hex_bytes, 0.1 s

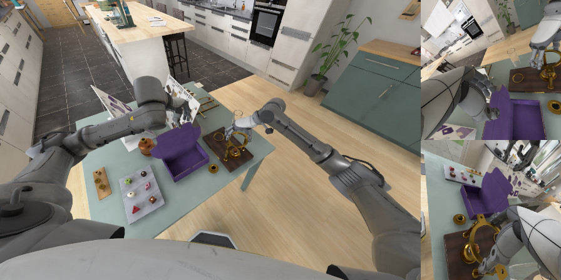R 146 561 461, 0 100 0, -97 0 24, 97, tips 9 -5 134, 26 108 136, 7 109 136, -11 47 60. L -120 432 453, 0 100 0, -35 0 -94, 37, tips 14 -24 134, 26 -77 135, 6 -78 135, -11 -44 71. Base. Camera 736, 0 78 63, 100 0 0

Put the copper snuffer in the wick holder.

7F88028068008008003408008008008008008008008008008008008006FD8A77E77F281681DA38800800800800800800800800800800800800800800800
